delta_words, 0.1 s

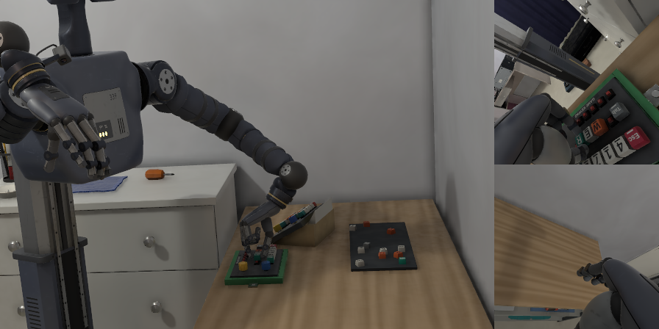R -286 233 1178, 0 100 0, 85 0 -52, 96, tips 15 -12 123, 21 106 124, 4 106 125, -13 107 122, -28 104 102. L -21 634 1888, -2 97 -26, 100 0 -7, 5, tips 14 -33 124, 15 -61 125, 6 -44 69, -10 -41 62, -21 -39 56. Base. Camera 675, -2 21 98, 100 7 0

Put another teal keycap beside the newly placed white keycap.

R right 0 L down 1 open 3t500502500i500498500m500500500r500500500l500500500 B500500500
